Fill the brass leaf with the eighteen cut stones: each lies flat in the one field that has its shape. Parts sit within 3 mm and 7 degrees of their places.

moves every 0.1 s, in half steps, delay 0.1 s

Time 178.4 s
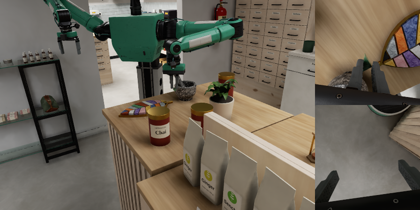C525 R362580625500600500595500468110e321499704 L512624561499600500403499526016e598551593

L435578546500494500500
L453562533
L473544521500496502500
L490522510
hold
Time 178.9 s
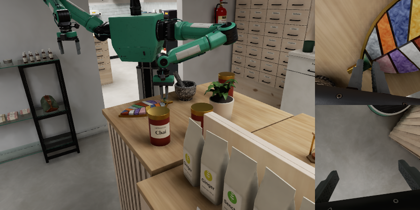C525 R362580625500600500595500468110e321499704 L501638568499600500402499522016e590556584

hold
hold
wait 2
L502500502
hold
L502500502
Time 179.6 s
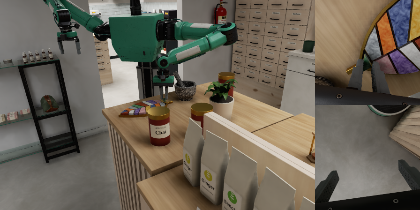C525 R362580625500600500595500468110e321499704 L502638568499600500402499522016e590556584

hold
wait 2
L500508502
L503518504498502502500e493500497
L503520504e495500497
L502512502e498504498
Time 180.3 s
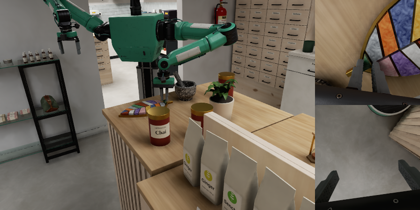C525 R362580625500600500595500468110e321499704 L502641568498600500403498523016e590556584

L500506502
L500502502500500500510
L500500502500500500509
hold
hold
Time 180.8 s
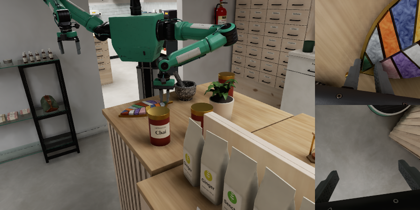C525 R362580625500600500595500468110e321499704 L502643568498600500403498523025e589557584

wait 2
L500474502
L500448502500500500540
L500416502500500500540
L501394506500500500540
L503384520500500500540e518460521
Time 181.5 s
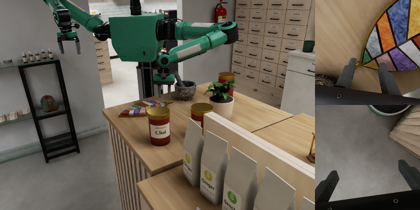C525 R362580625500600500595500468110e321499704 L502630568498600500403498523062e592552587

L506384534500500500540
L506402537
L506424537
L507458539
L509484539
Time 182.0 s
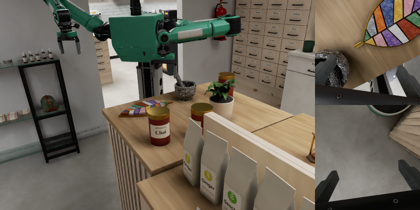C525 R362580625500600500595500468110e321499704 L503606576498600499403498523110e597546592

L507498527
hold
hold
hold
hold
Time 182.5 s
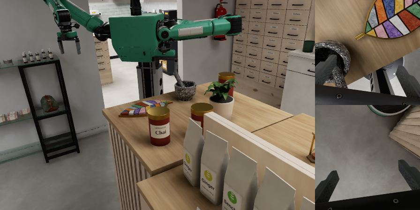C525 R362580625500600500595500468110e321499704 L504605580498600500403498523110e598546593

hold
hold
hold
hold
hold
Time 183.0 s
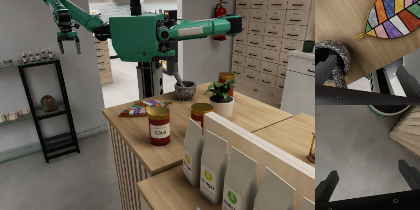C525 R362580625500600500595500468110e321499704 L504605580498600500403498523110e598546593

hold
hold
hold
hold
hold
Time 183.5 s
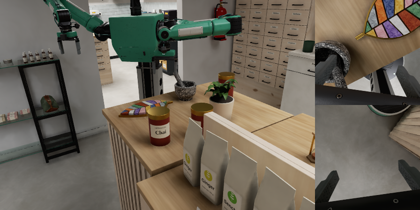C525 R362580625500600500595500468110e321499704 L504605580498600500403498523110e598546593

done
